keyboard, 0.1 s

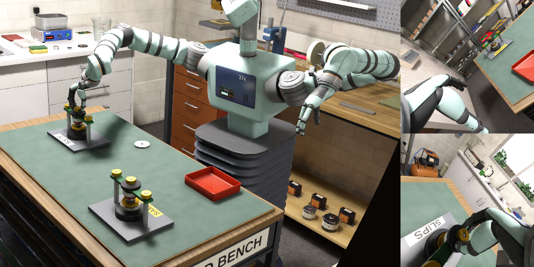R -389 629 1616, 0 100 0, -81 0 59, 27, tips 13 20 104, 20 60 105, 5 59 105. L 333 486 1224, 0 100 0, 65 0 76, 81, tips 13 10 103, 18 -89 104, 3 -90 105. Camera 767, 3 40 92, 100 -7 0

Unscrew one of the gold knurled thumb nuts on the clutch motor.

R> r1 w1 q5 x7 middle 0 1 0
